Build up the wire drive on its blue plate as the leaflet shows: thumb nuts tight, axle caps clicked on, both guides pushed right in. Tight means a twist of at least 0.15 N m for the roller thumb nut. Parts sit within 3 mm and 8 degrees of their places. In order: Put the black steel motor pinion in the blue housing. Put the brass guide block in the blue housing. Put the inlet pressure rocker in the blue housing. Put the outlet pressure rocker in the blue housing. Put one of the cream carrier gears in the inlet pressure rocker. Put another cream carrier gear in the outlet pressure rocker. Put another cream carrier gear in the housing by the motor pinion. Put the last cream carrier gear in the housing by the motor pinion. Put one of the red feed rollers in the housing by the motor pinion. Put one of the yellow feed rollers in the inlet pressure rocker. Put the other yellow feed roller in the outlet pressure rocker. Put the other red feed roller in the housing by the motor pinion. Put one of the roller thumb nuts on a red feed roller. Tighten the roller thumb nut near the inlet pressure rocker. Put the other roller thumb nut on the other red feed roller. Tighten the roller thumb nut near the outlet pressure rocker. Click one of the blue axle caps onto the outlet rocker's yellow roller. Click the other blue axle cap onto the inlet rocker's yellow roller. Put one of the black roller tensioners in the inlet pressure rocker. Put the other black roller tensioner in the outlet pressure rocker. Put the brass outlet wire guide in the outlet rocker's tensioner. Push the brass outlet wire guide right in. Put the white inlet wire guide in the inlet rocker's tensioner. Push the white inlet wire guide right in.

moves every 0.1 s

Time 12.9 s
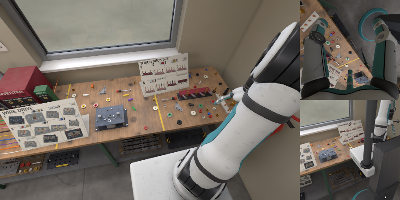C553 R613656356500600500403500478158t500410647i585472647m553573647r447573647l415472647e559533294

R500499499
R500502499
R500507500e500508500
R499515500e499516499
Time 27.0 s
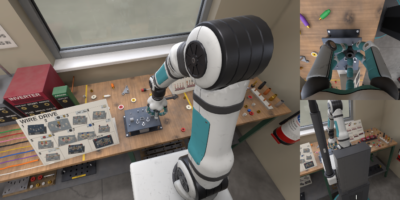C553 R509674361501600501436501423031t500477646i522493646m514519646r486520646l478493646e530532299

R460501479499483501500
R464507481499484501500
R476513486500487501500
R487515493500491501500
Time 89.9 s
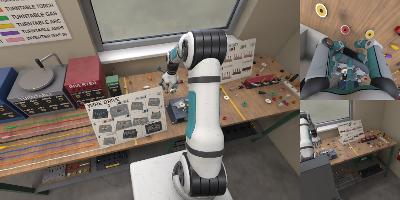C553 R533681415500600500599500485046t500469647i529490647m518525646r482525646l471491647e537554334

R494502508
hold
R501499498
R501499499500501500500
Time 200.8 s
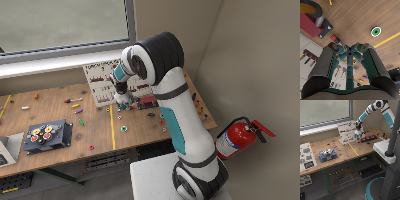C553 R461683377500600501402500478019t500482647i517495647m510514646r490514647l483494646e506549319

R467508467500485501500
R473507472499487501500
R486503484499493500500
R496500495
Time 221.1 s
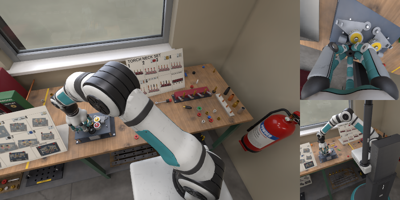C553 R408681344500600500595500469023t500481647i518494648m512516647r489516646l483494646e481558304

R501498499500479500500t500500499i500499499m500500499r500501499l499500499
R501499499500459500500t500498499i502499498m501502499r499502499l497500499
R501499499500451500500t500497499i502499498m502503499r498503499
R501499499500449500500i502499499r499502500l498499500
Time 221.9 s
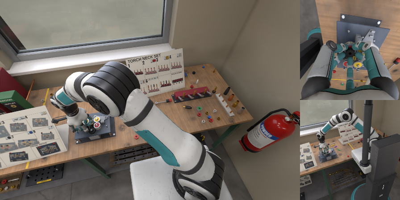C553 R408681344500600500555500583030t500477646i522493647m514519647r487519646l479493646e481558304

R501499499500449500500l499500500
R501499499500450500500
R502499500500450500500
R501499500500449500500
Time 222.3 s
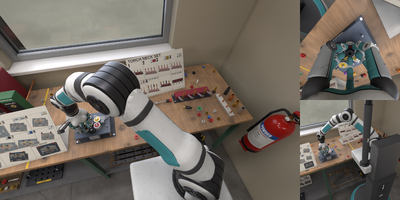C553 R408681344500600500472500596029t500477647i522493647m514518647r487519646l478493646e481558304

R501499499500449500500
R501499499500449500500
R501498499500449500500
R502498499500450500500
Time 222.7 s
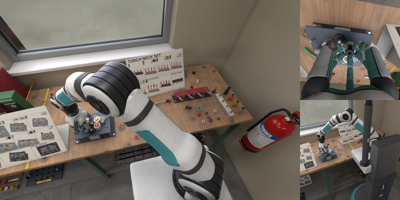C553 R408681344500600500412500548029t500477647i522493647m514518647r487519646l478493646e481558304

R502499499500450500500
R501499499500449500500
R501499499500449500500
R501499499500449500500
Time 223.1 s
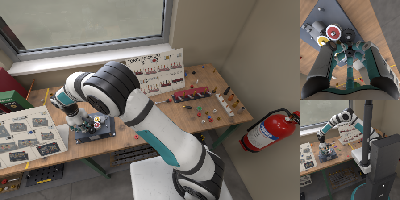C553 R408681344500600500404500472029t500477647i522493647m514518647r487519646l478493646e481558304

R501499500500449500500
R501498500500450500500
R501498499500450500500
R501499499500449501500
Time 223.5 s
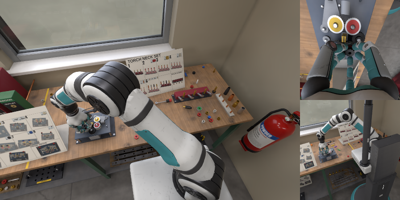C553 R408681344500600500451500413029t500477647i522493647m514518647r487519646l478493646e481559304

R501499499500449501500
R502499499501449500500
R502499499501449500500
R501499499500449500500
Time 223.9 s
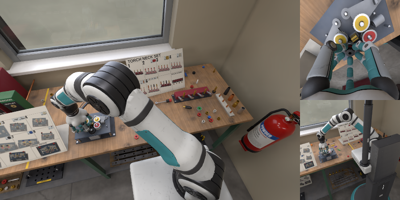C553 R408681344500600500517500401029t500477647i522493647m514518647r487519646l478493646e481558304

R501498500500450500500
R501498500500453500500
R501499499500471500500
R502499499500490501500
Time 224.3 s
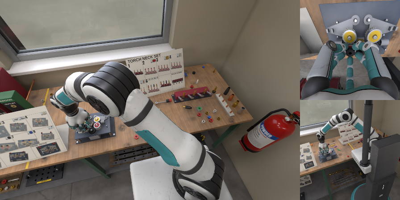C553 R408681344500600500573500432029t500477647i522493647m514518647r487519646l478493646e481559304

hold
Rt500502500i498500500m499499500l501500500
R501499499t500505500i495501500m497496500r502497500l504501500
Rt500505500
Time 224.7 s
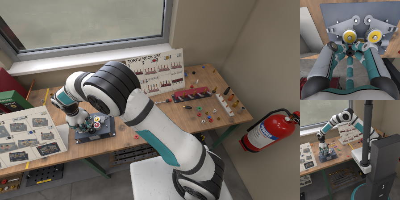C553 R408681344499600500573500432025t500481647i520493647m512516647r488517646l480494646e481558304

Rt500505500i495502500m496496500r502496500l504501500
Rt500500499i499500499m499499499r502496500l504501500
Rt500500499i500500499r501498500l504501500
Rt500503499i497501499m498497499l501500500
Rt500509496i489504495m493491495r505493495l508503495
Rt500513494i482506491m489486491r509488492l513505492
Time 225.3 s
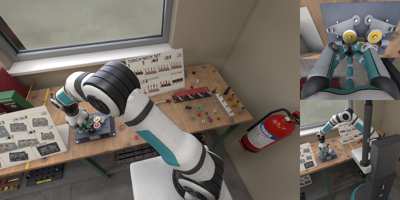C553 R408681344500600500573500432020t500482647i518494647m511515647r489515646l484495646e481558304

Rr509488492l513505492
Rm490486491l513504492
Rt500512494r509488492l514504492
Ri483505491
Ri483505490m489485490r510488491
R501499499500504500500i482505490l514505491
R501499499500522500500t500513493r510487491l515505491
R501499499500541500500i481505489m488485489
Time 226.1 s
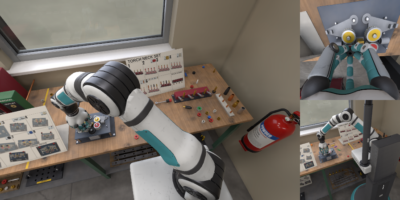C553 R408681344500600500568500427019t500483647i517495647m511514647r490514646l484495646e481558304

R501499499500549500500t500514492i480506488m487484488r511486490l516505490
R501499499500550500500t500515491i478506486m486482486r512484488l518506488
R501499499500551500500i478506487m486482487
R501498499500551500500
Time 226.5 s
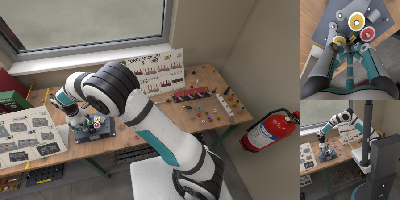C553 R408681344500600500491500400019t500483646i517495647m511514647r490514646l484495645e481559304

R501498498500551500500l518505489
R501499498500551501500
R501498498500551501500
R501498499500551500500
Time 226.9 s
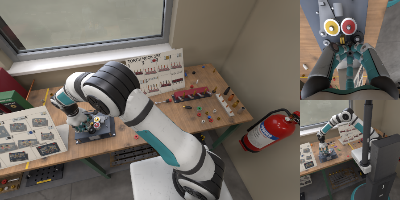C553 R408681344500600500424500436018t500483646i517494647m510514647r489514646l484494646e481558304

R501499499500550500500
R501499499500550501500
R501498498500551501500r513486489
R501498498499551500500
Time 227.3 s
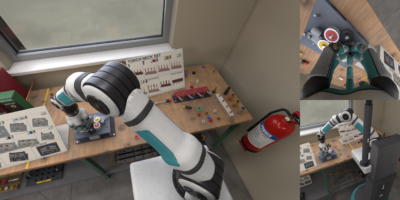C553 R408681344500600500400500508018t500483646i517494647m510514647r489514646l484494646e481558304

R501499499499551500500
R501499499500551500500
R501499498501551500500
R500499499500551501500
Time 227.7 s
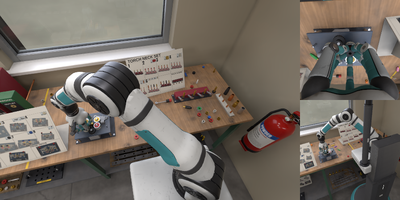C553 R408681344500600500435500576019t500483646i517495647m510514647r490514646l484495646e481559304

R500499499500551501500
R501499499500551500500
R500499499500551500500
R500499499500551500500
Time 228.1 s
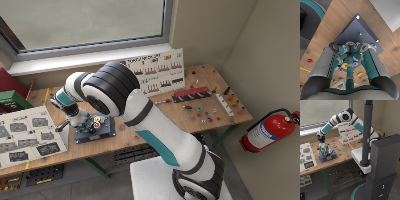C553 R408682344500600500507500600019t500483646i517495647m510514647r490514646l484495646e481559304

R501499499500550501500
R501499499500550501500
R501499499500551500500
R501499499500551500500
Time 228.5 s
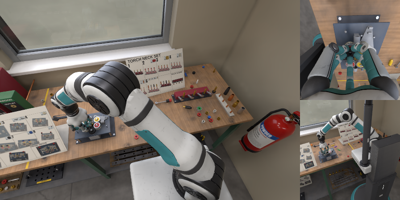C553 R408682344500600500575500566019t500483646i517495647m511514647r490514646l484495646e481559304

R501499499500551500500
R501499499500551500500
R501499499500551500500
R501499499500547500500
